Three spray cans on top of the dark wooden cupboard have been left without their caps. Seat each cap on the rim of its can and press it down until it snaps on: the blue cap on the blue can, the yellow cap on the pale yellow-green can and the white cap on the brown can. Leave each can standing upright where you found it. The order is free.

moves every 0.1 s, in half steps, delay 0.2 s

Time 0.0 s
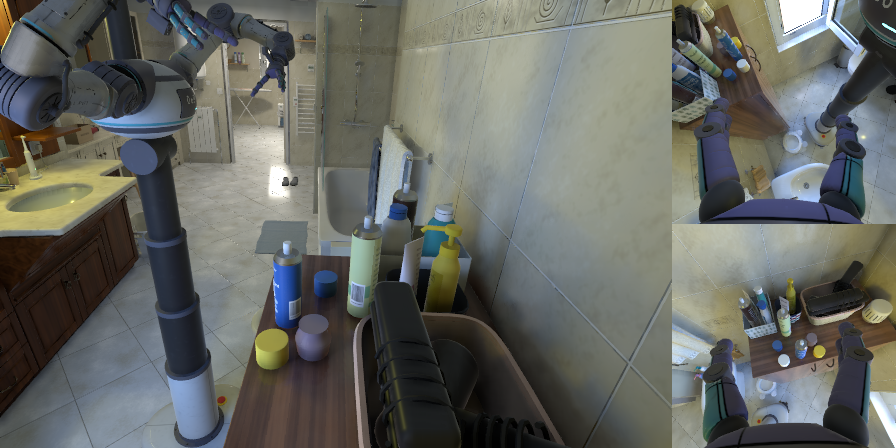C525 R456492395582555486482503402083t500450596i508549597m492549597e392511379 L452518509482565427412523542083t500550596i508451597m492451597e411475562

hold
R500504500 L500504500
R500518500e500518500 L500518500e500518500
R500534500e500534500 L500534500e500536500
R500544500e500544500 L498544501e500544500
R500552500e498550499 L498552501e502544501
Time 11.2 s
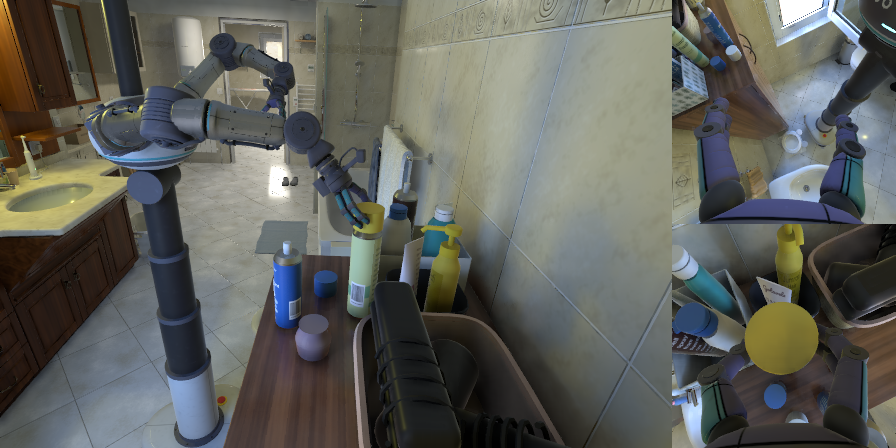C525 R515556388566571475464500407045t500470596i508527597m492527597e431522403 L452538509482565427412523542083t500550596i508451597m492451597e411495562

R501526498
R503522497
R503512497
R501502498
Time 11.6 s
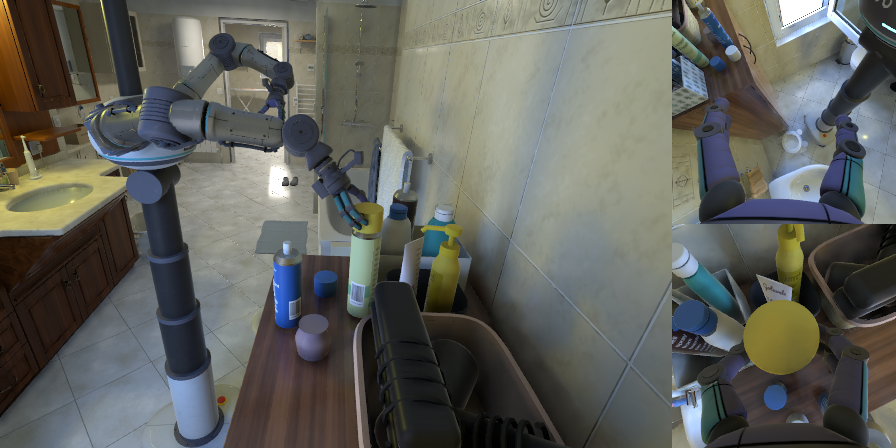C525 R514556389567570475465500407045t500470596i508527597m492527597e431522402 L452538510482565426412524542083t500550596i508451597m492451597e411495562

R501494498
R501490498
R500490500
hold
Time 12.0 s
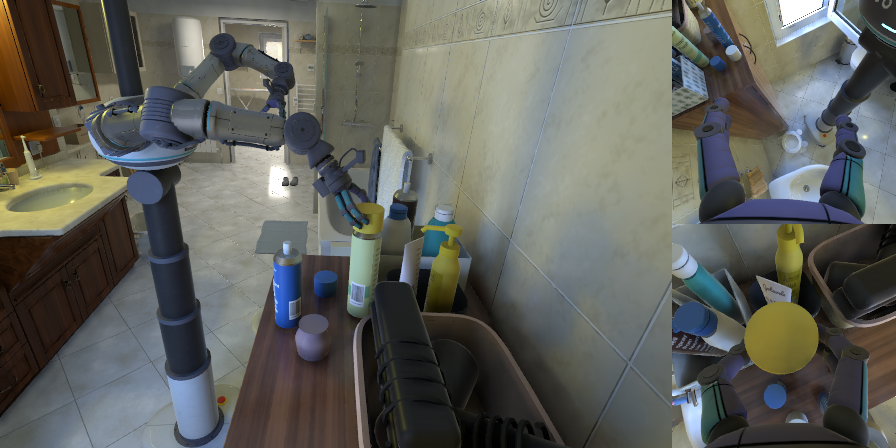C525 R515556388565572475464500407046t500470596i508527597m492527597e431522403 L452538509482565427412523542083t500550596i508451597m492451597e411495562

hold
hold
hold
R498506501t500516497i500487498m500487498
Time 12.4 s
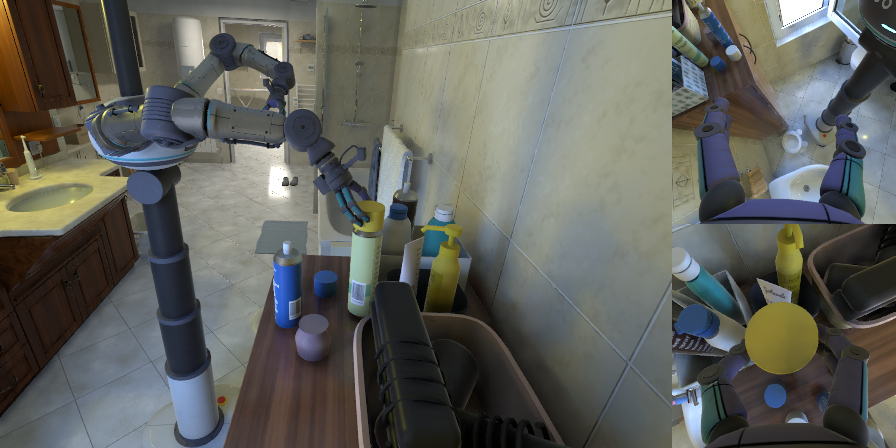C525 R515555388565572475464500407046t500470596i508527597m492527597e431521403 L452538509482565427412523542083t500550596i508451597m492451597e411495562

R498512501t500499500i500500501m500500501
Ri500501500m500501500
hold
Rt500501500i500501500m500501500
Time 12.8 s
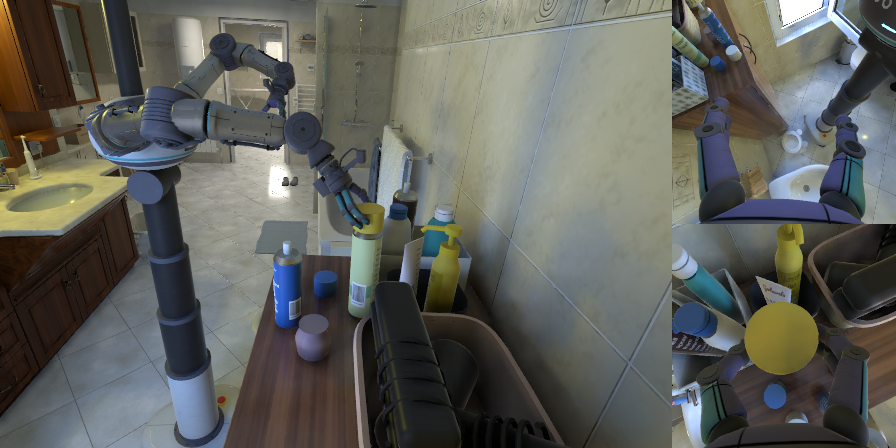C525 R515556388566571475464500407048t500468595i508528597m492528597e431522403 L452538509482565427412523542083t500550596i508451597m492451597e411495562

Rt500499500i500501500m500501500
Rt500496500i500505500m500505500
R490490503t500493500i500507499m500507499
R477474509501498502500t500495501m500506500
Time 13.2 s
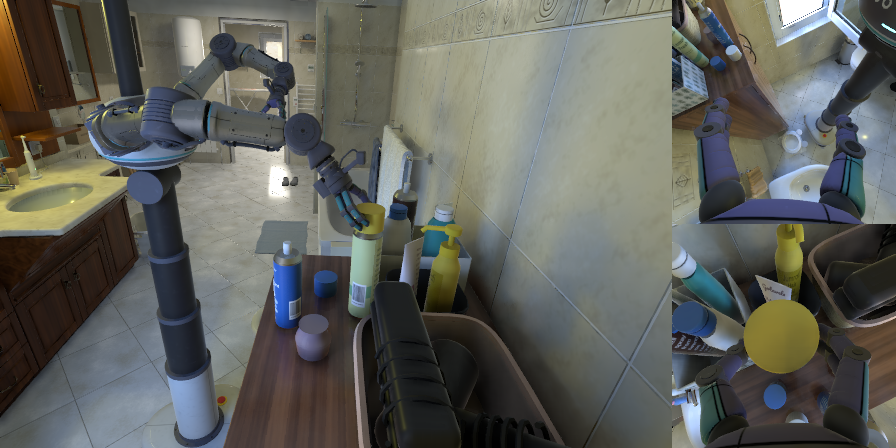C525 R515556388565572475464500407051t500467595i508530597m492530597e431522403 L452538509482565427412523542083t500550596i508451597m492451597e411495562

R459482518501494504500t500498501
R441506527501492504500
R440538530502490506500t500501500
R452568528502488508500
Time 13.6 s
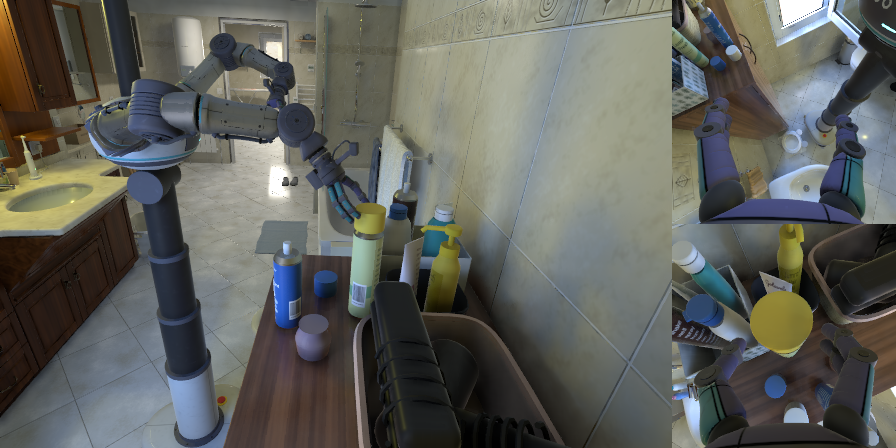C525 R508554391565573477467500406063t500462596i508536596m492536597e424518396 L452538509482565427412523542083t500550596i508451597m492451597e411495562

R460580528502486508500
R459580532502486506500
R456578536502488506500
R456578536502488506500
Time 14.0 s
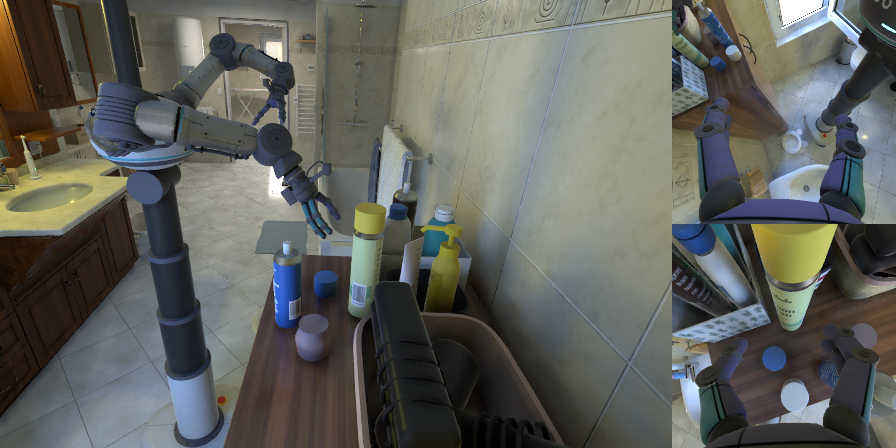C525 R498568398563576484476500403062t500463596i508536596m492536597e418522390 L452538509482565427412523542083t500550596i508451597m492451597e411495562

R474572524502492506500
R495564512501496504500
R506542505
R505518503500498500500
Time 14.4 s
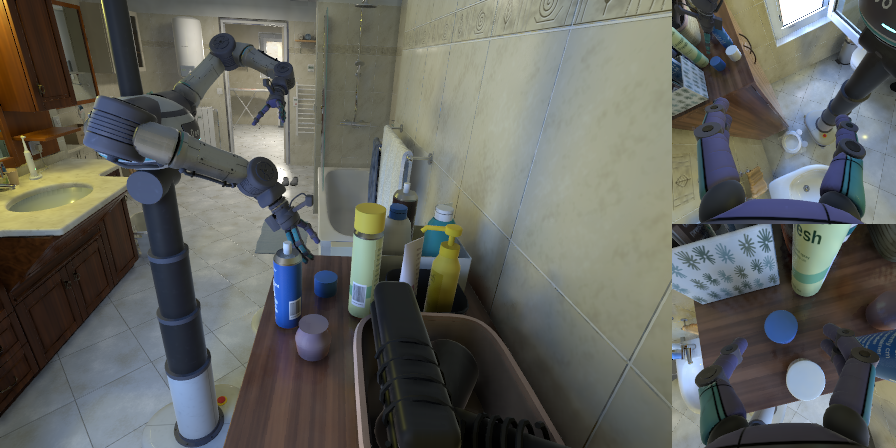C525 R491585404561579490483500401062t500463596i508536596m492536597e419526390 L452538509482565427412523542083t500550596i508451597m492451597e411495562

R500502500
hold
hold
hold
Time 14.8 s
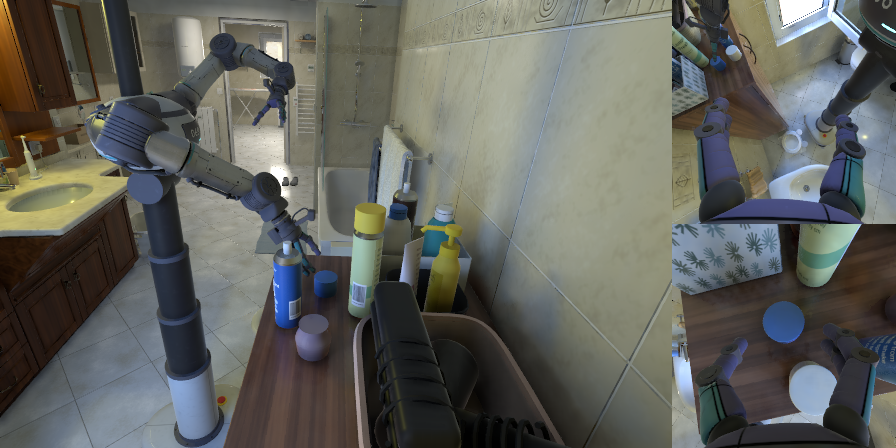C525 R491589404561579490484500401062t500463596i508536596m492536597e421527391 L452538509482565427412523542083t500550596i508451597m492451597e411495562

hold
hold
R510516497i500498501
R520534496t500504500i500495501m500497500
